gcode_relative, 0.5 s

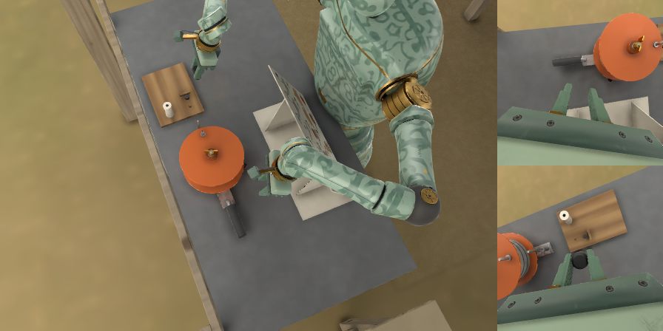R 551 -158 182, 34 -4 -94, -11 -99 0, 26. L 508 283 222, 32 -12 -94, -34 -94 0, 32. Base. Camera 695 584 1276, -15 -33 -93, -93 37 2

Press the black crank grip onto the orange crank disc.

T1 G91 G1 X25.6 Y115.4 Z8.0 A-0.3 B0.0 C18.7 S0.0
